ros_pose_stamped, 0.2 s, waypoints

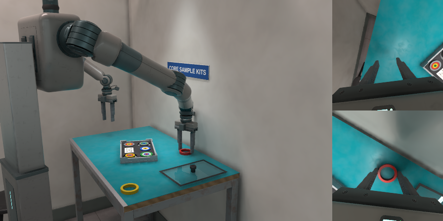R 705 -139 22, 0 -1 -100, 14 -99 1, 72. L 541 421 128, 0 0 -100, 26 -97 0, 64. Camera -435 -1243 612, 65 73 -22, 74 -67 -1
right_pose: {position: {x: 0.7053, y: -0.1388, z: 0.0223}, orientation: {x: 0.997, y: 0.071, z: -0.001, w: 0.005}}
right_gripper: {position: 0.0725}
left_pose: {position: {x: 0.5413, y: 0.4209, z: 0.1283}, orientation: {x: 0.992, y: 0.130, z: 0.000, w: 0.001}}
left_gripper: {position: 0.0642}

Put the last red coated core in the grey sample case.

right_pose: {position: {x: 0.6998, y: -0.1360, z: 0.0540}, orientation: {x: 0.997, y: 0.071, z: -0.001, w: 0.005}}
right_gripper: {position: 0.0603}
left_pose: {position: {x: 0.5413, y: 0.4209, z: 0.1284}, orientation: {x: 0.992, y: 0.130, z: 0.000, w: 0.001}}
